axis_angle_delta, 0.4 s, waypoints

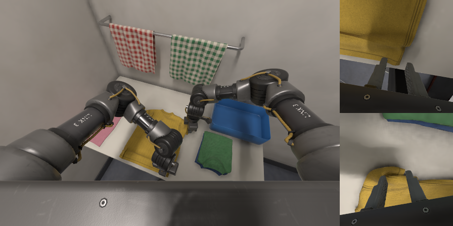R 476 -122 64, 1 1 -100, -100 3 -1, 35. L 240 16 62, -3 -3 -100, -36 -93 4, 35. Base. Head 0 56. Camera 121 -1 758, 56 0 -83, 0 -100 0

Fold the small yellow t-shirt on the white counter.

right position: -0.3 0.2 -1.9; rotation: -0.03 0.03 -1.00 12.2
left position: -0.3 -0.1 -2.0; rotation: 0.60 -0.78 0.16 2.1
base: 0.0 0.0 0.0
